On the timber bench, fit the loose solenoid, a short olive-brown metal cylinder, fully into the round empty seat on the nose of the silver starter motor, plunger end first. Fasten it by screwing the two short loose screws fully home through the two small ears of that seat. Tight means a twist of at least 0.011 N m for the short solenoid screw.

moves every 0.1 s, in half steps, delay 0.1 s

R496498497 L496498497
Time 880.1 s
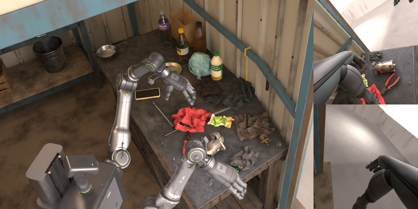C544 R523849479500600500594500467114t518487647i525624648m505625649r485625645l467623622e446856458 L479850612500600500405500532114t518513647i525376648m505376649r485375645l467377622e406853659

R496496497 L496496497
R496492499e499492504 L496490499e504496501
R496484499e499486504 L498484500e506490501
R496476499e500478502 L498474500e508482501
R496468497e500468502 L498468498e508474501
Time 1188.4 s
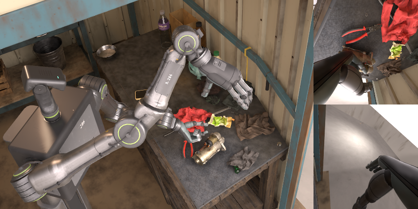C544 R523722479500600500594500467114t518487647i525624648m505625649r485625645l467623622e446729459 L509892597599510513508401514018t518469648i518419650m507448588r488452578l474453571e385870630

L484546524502536500500
L492550515502526500500
L499552506
L502544498
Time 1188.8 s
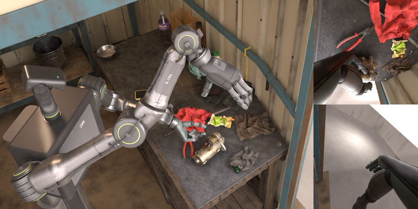C544 R523722479500600500594500467114t518487647i525624648m505625649r485625645l467623622e446729459 L507900600599510494510401511018t518469648i518419650m507448588r488452578l474453571e381865637

L501528496
hold
R494498497
hold
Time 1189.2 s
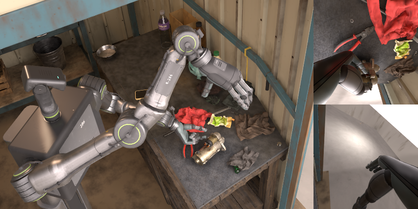C544 R524722479500600500594500467114t518487647i525624648m505625649r485625645l467623622e446729459 L507905599599510493511401511018t518469648i518419650m507448588r488452578l474453571e380867635

hold
L498498500
hold
hold
L500498500
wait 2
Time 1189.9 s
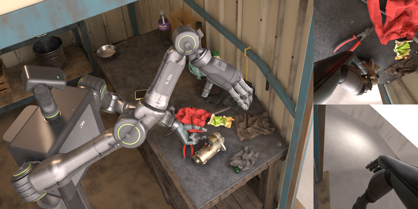C544 R524722479500600500594500467114t518487647i525624648m505625649r485625645l467623622e446729459 L507905600599510493511401511018t518469648i518419650m507448588r488452578l474453571e381867635

hold
hold
L503504494
L508510489
L510508485
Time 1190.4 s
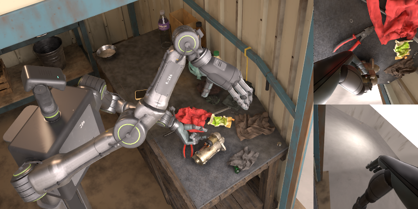C544 R524722479500600500594500467114t518487647i525624648m505625649r485625645l467623622e446729458 L508906599599510493511401511018t518469648i518419650m507448588r488452578l474453571e381868634

L510498485
L507490491
L503486494
L498486500
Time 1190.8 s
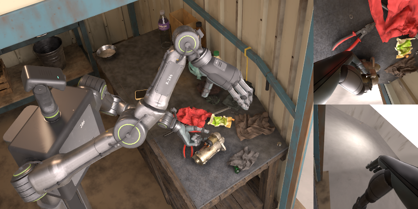C544 R524722479500600500594500467114t518487647i525624648m505625649r485625645l467623622e446729459 L510905597599510493511401511018t518469648i518419650m507448588r488452578l474453571e383869632

L493486503
L493486503
L493486503
Li500502499
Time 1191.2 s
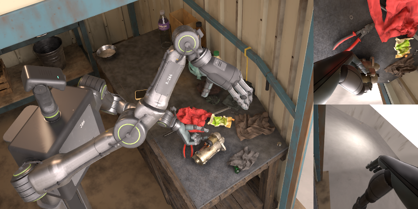C544 R524722479500600500594500467114t518487647i525624648m505625649r485625645l467623622e446729459 L509904598599510493511401511018t518469648i518418650m507448588r488452578l474453571e383868634

hold
hold
L498496498
Li500502500
Li500503500
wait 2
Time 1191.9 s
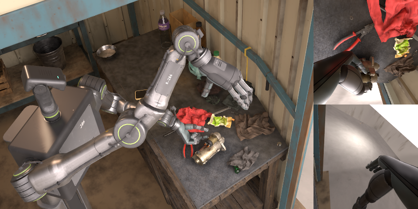C544 R524722479500600500594500467114t518487647i525624648m505625649r485625645l467623622e446729459 L509903598599510493511401511018t518469648i518418650m507448588r488452578l474453571e383867634

hold
L498492500i500504499
L498486500
L500480498
L505476493
L510474487i500507499
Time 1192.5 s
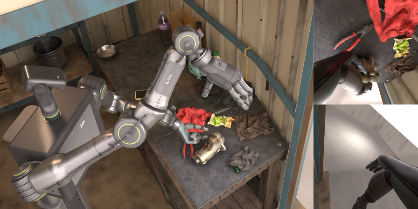C544 R524722479500600500594500467114t518487647i525624648m505625649r485625645l467623622e446729458 L509901598599510492511401510018t518469648i518419649m507448588r488452578l474453571e383866636

L512478488i500504499
L503484494i500499500
L493490505i500497500
L484502514i500497501
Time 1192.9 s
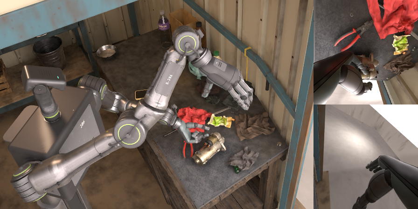C544 R524722478500600500594500467114t518487647i525624648m505625649r485625645l467623622e446729458 L511898597599510493511401511017t518469648i518421649m507448588r488452578l474453571e385866636

L479518519
R492498499 L481532515
L487540508
L499538496
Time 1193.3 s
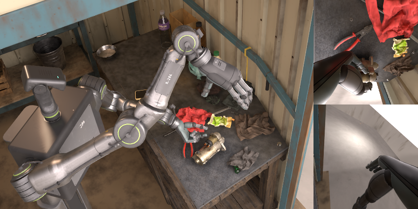C544 R523722479500600500594500467114t518487647i525624648m505625649r485625645l467623622e446729458 L508903600599510493511401511018t518469648i518419649m507448588r488452578l474453571e382866636

L508532487
L515518480
L515504480
L508490489
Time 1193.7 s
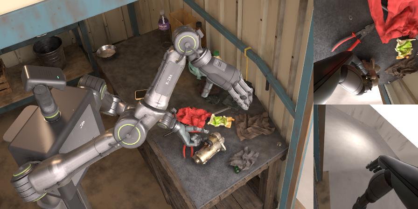C544 R524722479500600500594500467114t518487647i525624648m505625649r485625645l467623622e446729458 L510907597599510493510401511018t518469648i518419649m507448588r488452578l474453571e383869631

L498480498
L491476507
L486478510
L489478508
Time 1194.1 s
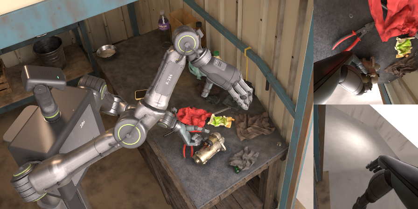C544 R523722479500600500594500467114t518487647i525624648m505625649r485625645l467623622e446729458 L510904598599510493511401511018t518469648i518418650m507448588r488452578l474453571e383868633

L493478505
L500476498i499501499
L505474491
L510474487
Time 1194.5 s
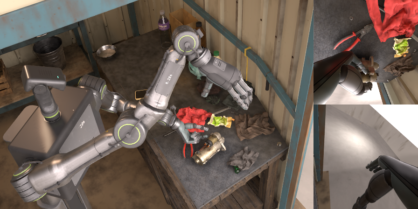C544 R524722479500600500594500467114t518487647i525624648m505625649r485625645l467623622e446729458 L509901598599511493511401510019t518469648i518416650m507448588r488452578l474453571e383866636

L510476485i500505499
L505480493i500508499
L496486501i501510499
L488498510i501512498
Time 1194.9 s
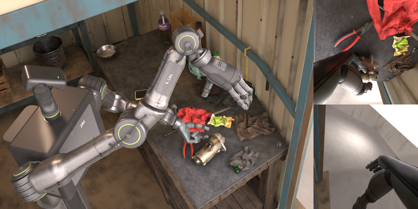C544 R524722479500600500594500467114t518487647i525624648m505625649r485625645l467623622e446729458 L510899597599511493512401510022t518469648i517411650m507448588r488452578l474453571e385866636

L481512515i502515498
L482526513i502517497
L487536508i502517497
L496540497i500503499
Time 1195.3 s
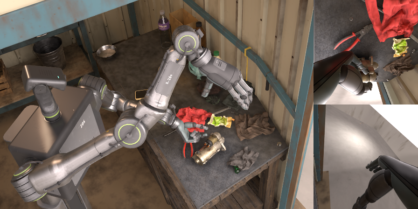C544 R523722479500600500594500467114t518487647i525624648m505625649r485625645l467623622e446729458 L508902600599510492511401511014t518469648i519426648m507448588r488452578l474453571e382866636

L508536487i499495501
L515520482i499493502
L515504480
L508488489
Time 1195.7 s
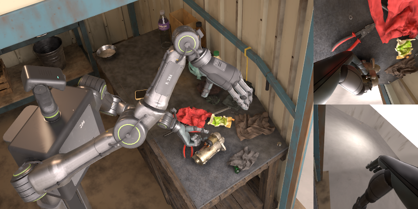C544 R524722479500600500594500467114t518487647i525624648m505625649r485625645l467623622e446729458 L510907597599510493510401511017t518469648i518421649m507448588r488452578l474453571e383869632

L498480498
L491476507
L486478510i500499500
L489478508
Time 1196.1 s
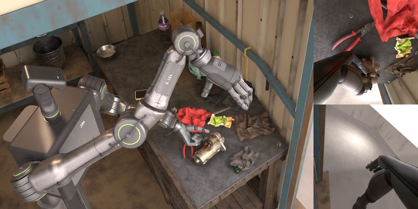C544 R523722479500600500594500467114t518487647i525624648m505625649r485625645l467623622e446729458 L510904598599510493511401511018t518469648i518418650m507448588r488452578l474453571e383868634

L493478505
L500476498i499501499
L505474491
L510474485i499505498
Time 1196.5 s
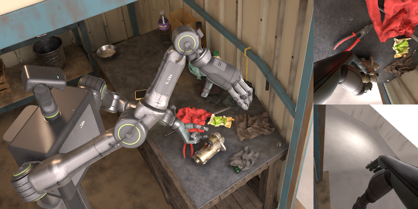C544 R524722479500600500594500467114t518487647i525624648m505625649r485625645l467623622e446729458 L509901599599510493511401510019t518469648i518416650m507448588r488452578l474453571e383866636

L510476485
L503484494i500501500
L493490505
L484504514
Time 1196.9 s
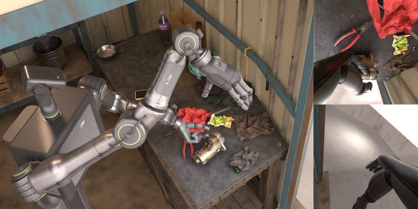C544 R524722478500600500594500467114t518487647i525624648m505625649r485625645l467623622e446729458 L511898597599510493511401511018t518469648i518419649m507448588r488452578l474453571e385866636

L479518517
L481532515
L487538508
L499540496
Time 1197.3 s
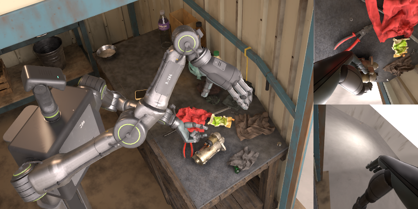C544 R523722479500600500594500467114t518487647i525624648m505625649r485625645l467623622e446729458 L508903600599510493511401511018t518469648i518419649m507448588r488452578l474453571e382866636

L508534487
L515520480
L515502480
L508488489
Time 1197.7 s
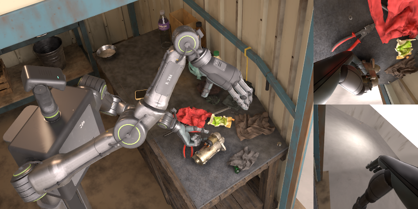C544 R524722479500600500594500467114t518487647i525624648m505625649r485625645l467623622e446729458 L510907597599510493510401511018t518469648i518419649m507448588r488452578l474453571e383869631

L498478498
L491476507
L486478510
L489478508i500501500
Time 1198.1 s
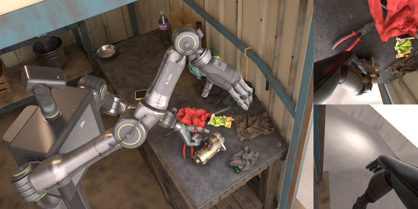C544 R523722479500600500594500467114t518487647i525624648m505625649r485625645l467623622e446729458 L510904598599510493511401511018t518469648i518419649m507448588r488452578l474453571e383868634

L493478505
L500476498
L505474491i500503500
L510474485
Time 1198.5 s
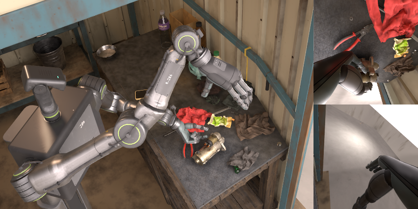C544 R523722479500600500594500467114t518487647i525624648m505625649r485625645l467623622e446729458 L509901599599511493511401510020t518469648i518416650m507448588r488452578l474453571e383866636

L512476486i500506499
L505484495i500502500
L495490503i500500499
L484504514i500499500
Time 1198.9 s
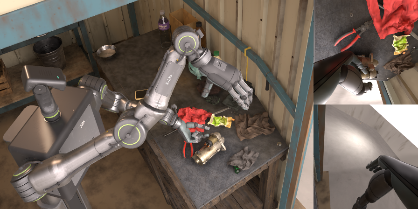C544 R524722478500600500594500467114t518487647i525624648m505625649r485625645l467623622e446729458 L511898597599510493511401511017t518469648i518420649m507448588r488452578l474453571e385866636

L479518517
L479532515
L487536508
L493528503
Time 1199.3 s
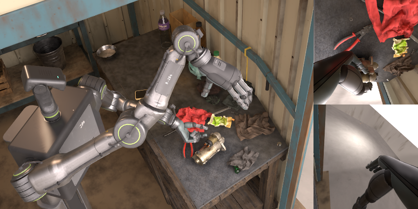C544 R523722479500600500594500467114t518487647i525624648m505625649r485625645l467623622e446729458 L508903600599510493511401511018t518469648i518419649m507448588r488452578l474453571e382866636

hold
L496504499
L496500499
hold
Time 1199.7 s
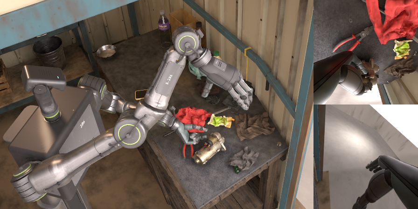C544 R524722479500600500594500467114t518487647i525624648m505625649r485625645l467623622e446729458 L508905600599510493511401511018t518469648i518419649m507448588r488452578l474453571e381867635

hold
L505508493
L512516486
L517512480
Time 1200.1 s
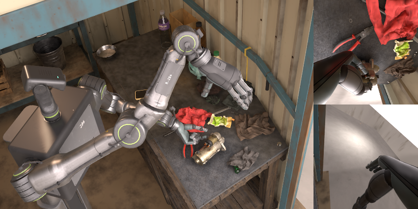C544 R523722479500600500594500467114t518487647i525624648m505625649r485625645l467623622e446729458 L509906599599510492511401511018t518469648i518419649m507448588r488452578l474453571e382868634

L517502482
L508488489
L498478498
L491476507
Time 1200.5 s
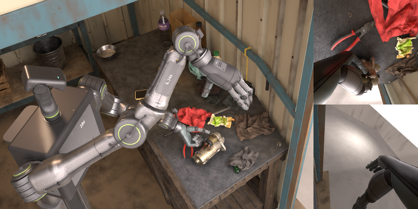C544 R524722479500600500594500467114t518487647i525624648m505625649r485625645l467623622e446729458 L511906597599510493511401511018t518469648i518419649m507448588r488452578l474453571e384869632

L486478512
L489478508
L493478503
L501476496
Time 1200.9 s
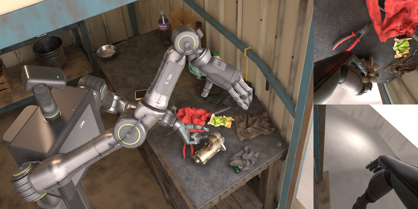C544 R523722479500600500594500467114t518487647i525624648m505625649r485625645l467623622e446729458 L509903599599510493511401511019t518469648i518417649m507448588r488452578l474453571e383867635

L505474491
L510474485i500504499
L512476486i500506499
L505484495i500502500
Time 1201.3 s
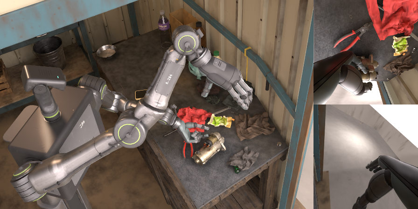C544 R523722479500600500594500467114t518487647i525624648m505625649r485625645l467623622e446729458 L511899597599510492511401511018t518469648i518419649m507448588r488452578l474453571e385866636

L493490505
L484504514i500499500
L479518519
L481532515
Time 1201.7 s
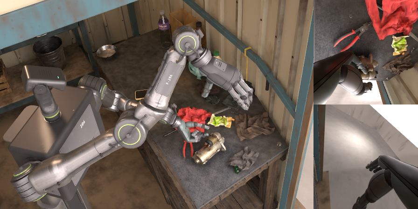C544 R524722479500600500594500467114t518487647i525624648m505625649r485625645l467623622e446729458 L510899599599510493511401511018t518469648i518419649m507448588r488452578l474453571e384865637

L487538508
L499538496
L508532485
L515518480
